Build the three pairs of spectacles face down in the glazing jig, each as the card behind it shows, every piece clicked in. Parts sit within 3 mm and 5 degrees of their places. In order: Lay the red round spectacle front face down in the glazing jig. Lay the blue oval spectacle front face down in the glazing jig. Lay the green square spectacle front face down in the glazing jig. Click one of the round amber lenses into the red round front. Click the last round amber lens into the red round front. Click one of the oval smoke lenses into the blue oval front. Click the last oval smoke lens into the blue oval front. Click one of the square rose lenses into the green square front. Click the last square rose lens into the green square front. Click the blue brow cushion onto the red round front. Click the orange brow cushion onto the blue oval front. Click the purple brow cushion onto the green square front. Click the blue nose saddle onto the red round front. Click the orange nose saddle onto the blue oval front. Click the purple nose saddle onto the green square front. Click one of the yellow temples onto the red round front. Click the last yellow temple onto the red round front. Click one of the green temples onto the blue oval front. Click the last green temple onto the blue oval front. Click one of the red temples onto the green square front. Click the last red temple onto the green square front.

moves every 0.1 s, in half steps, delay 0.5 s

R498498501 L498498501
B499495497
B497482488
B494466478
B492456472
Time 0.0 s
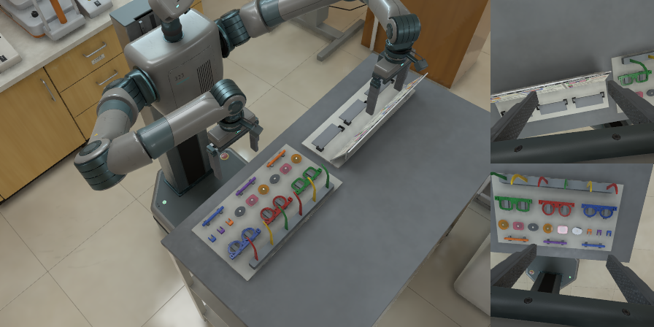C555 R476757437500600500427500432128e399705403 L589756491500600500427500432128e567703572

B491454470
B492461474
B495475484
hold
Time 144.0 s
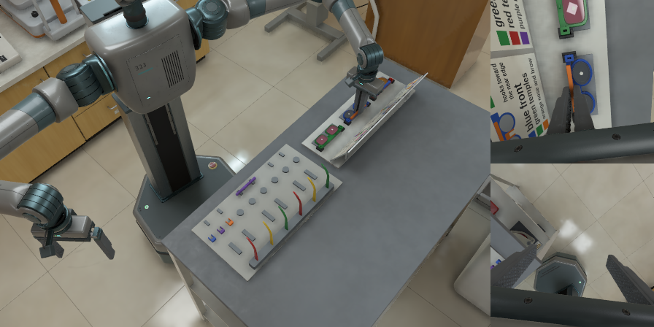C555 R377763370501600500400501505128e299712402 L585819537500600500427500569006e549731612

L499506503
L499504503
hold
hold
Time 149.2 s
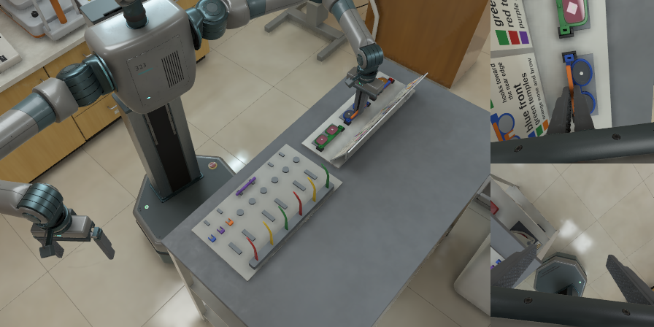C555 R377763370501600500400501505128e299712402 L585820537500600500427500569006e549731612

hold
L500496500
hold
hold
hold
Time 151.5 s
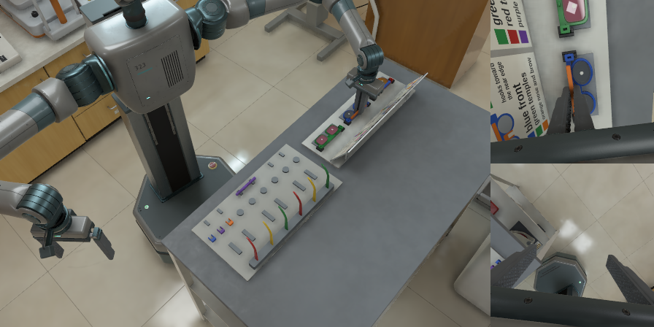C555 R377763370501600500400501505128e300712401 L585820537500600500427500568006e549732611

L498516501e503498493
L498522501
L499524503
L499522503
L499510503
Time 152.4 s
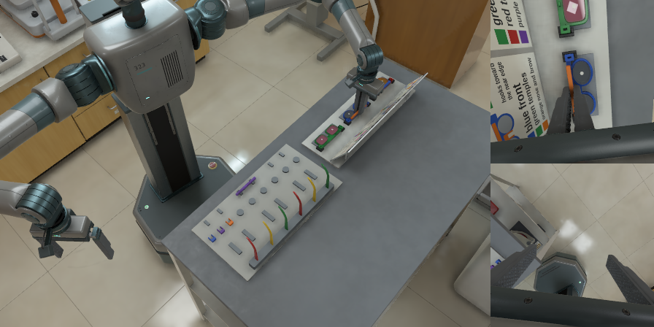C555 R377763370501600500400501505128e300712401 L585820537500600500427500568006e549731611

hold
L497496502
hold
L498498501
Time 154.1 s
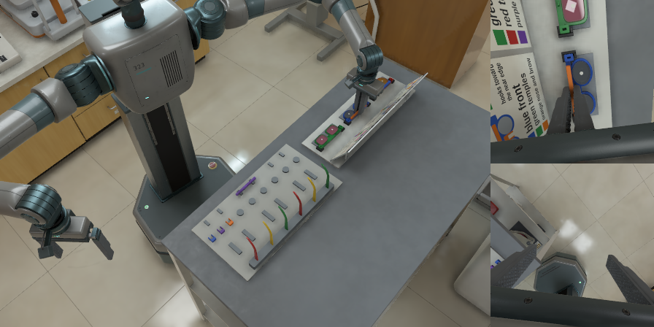C555 R377763370501600500400501505128e300712401 L585820537500600502428499569006e549731610

hold
L499508503
L499518503
L498532501
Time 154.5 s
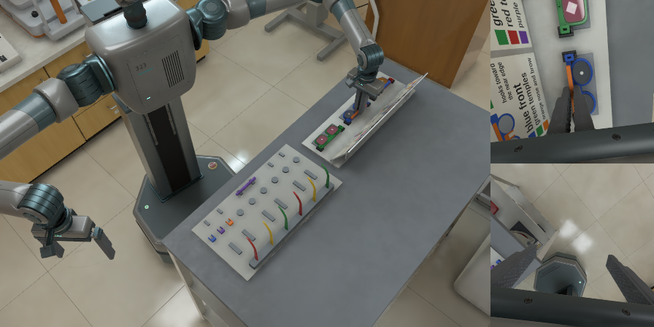C555 R377763370501600500400501505128e300712402 L585820537500600500428500569006e549731611

L498542501
L498546501
L498542501
L499520503
L498500504
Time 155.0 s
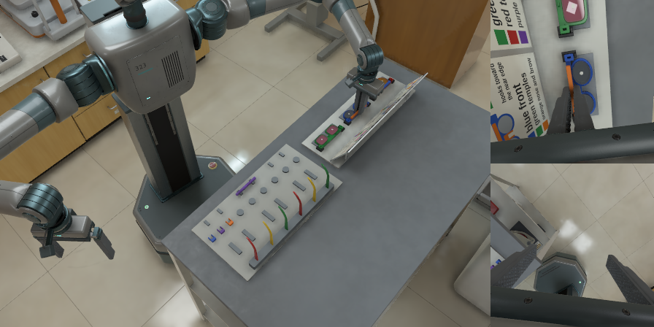C555 R377763370501600500400501505128e299712402 L585820537500600500428500569006e549731611

L498496504
L498494501
hold
hold
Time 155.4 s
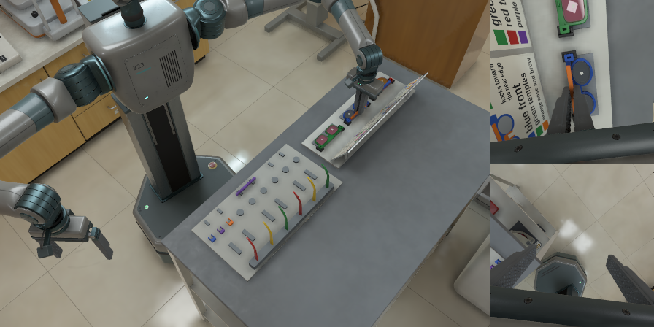C555 R376763370501600500400501505128e300712401 L585820537501600500428500569006e549731611

hold
hold
hold
L498502501
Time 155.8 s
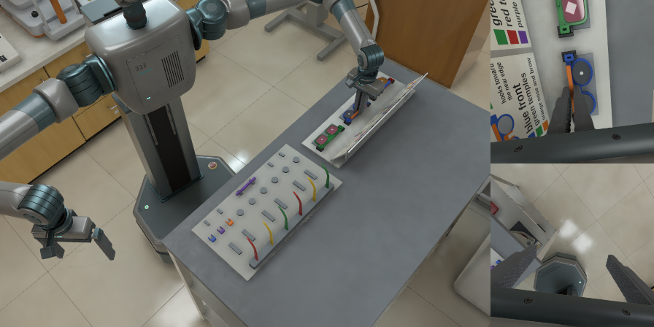C555 R378763370500600500400500505128e300712401 L585820537499600501428499569006e549731611

L497504502
L497506502
L498508501
hold
hold
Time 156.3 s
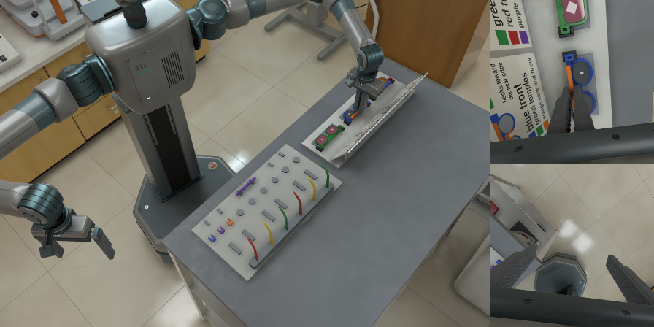C555 R377763370501600500400501505128e299712402 L585820537500600500428500569006e549731611

hold
hold
L498506501
L497506502
hold
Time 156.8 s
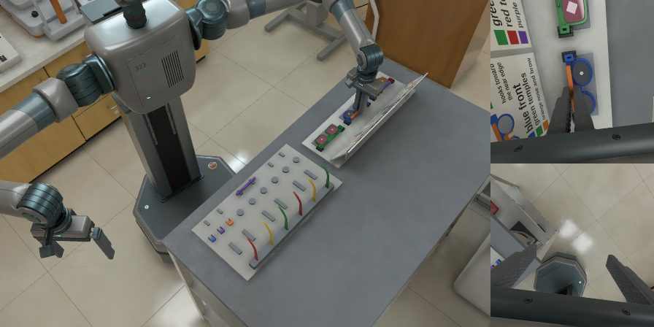C555 R377763370501600500400501505128e299712402 L585820537500600500428500569006e549731611

L499506503
hold
hold
L501504502
L500506500
L499506498
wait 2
L497504499
L494504499
L496506500
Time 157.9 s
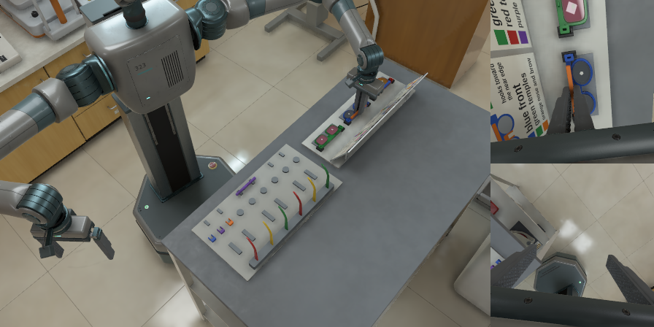C555 R377763370501600500400501505128e300712402 L585820537500600500428499569006e549731611

hold
L494506502
L493504504
hold
L496506505
L498506504
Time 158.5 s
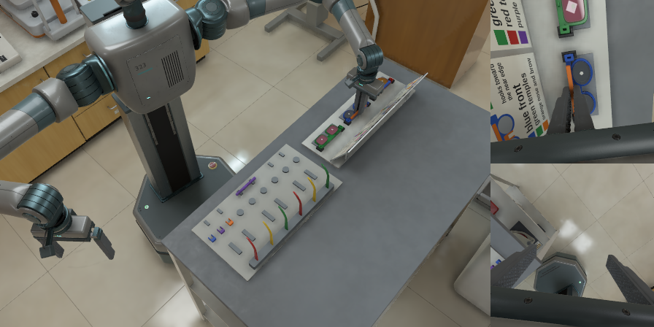C555 R377763370501600500400501505128e300712401 L585820537500600501428500569006e549731611

L499506506
L500506504
L503506505
hold
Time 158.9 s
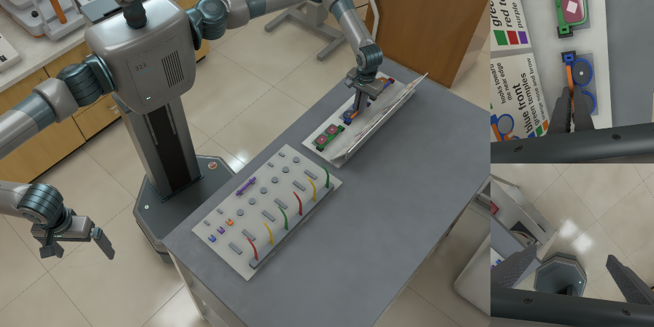C555 R377763370501600500400501505128e300712402 L585820537501600500428500569006e549731612

L505506504
L506506501
L504506500
L505506497
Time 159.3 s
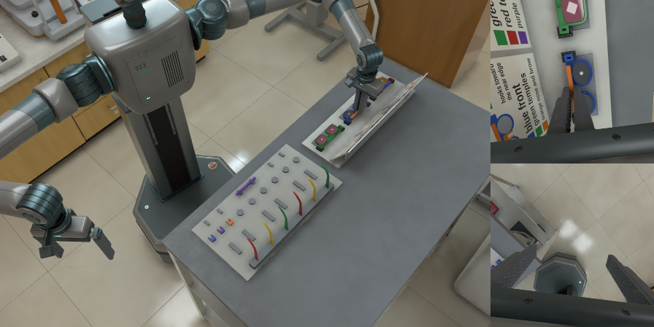C555 R377763370501600500400501505128e299712402 L585820537500600500428500569006e549731612

hold
L502506496
L501506494
L500504493
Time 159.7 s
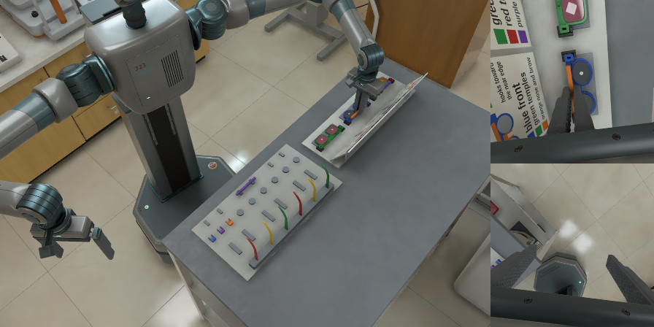C555 R377763370501600500400501505128e299712402 L585820537499600500427499569006e549731611

hold
L499506491
L496506490
L494504490
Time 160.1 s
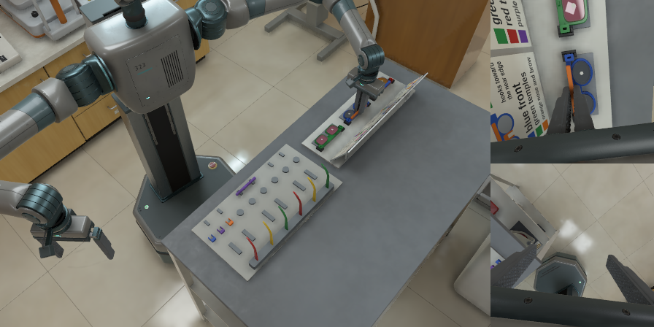C555 R377763370501600500400501505128e300712401 L585820537499600501427499569007e549731611

L492504488
L494506494
L492506498
L490504499
L488504500
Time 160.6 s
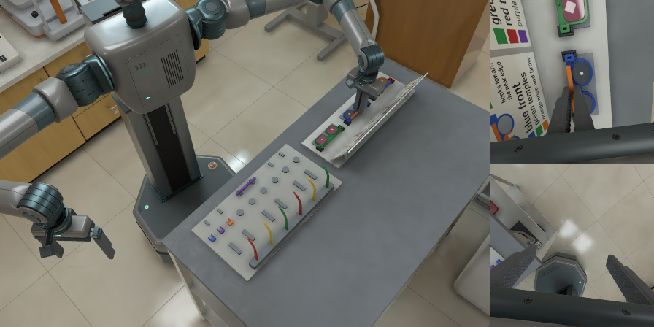C555 R377763370501600500400501505128e300712401 L585820537500600502427499569007e549732610

L488504503
L489506505
L491504508
L492504510
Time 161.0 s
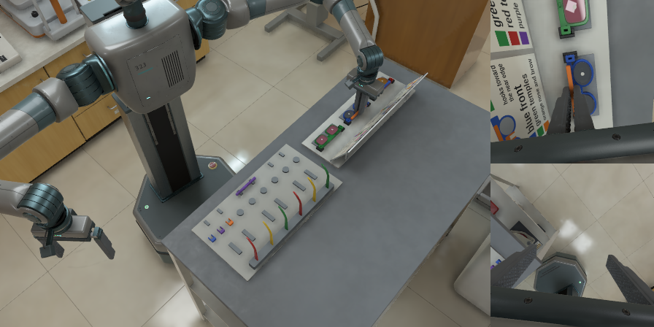C555 R377763370501600500400501505128e300712401 L585820536500600501428499569006e549732610

L493506512
L496506512
L497506514
L500506514
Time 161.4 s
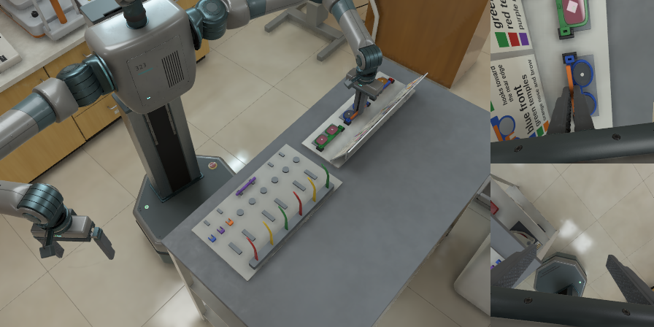C555 R377763370501600500400501505128e299712402 L584820536501600500428500569006e549731611

L504506514
L507506515
L506506510
L507508507
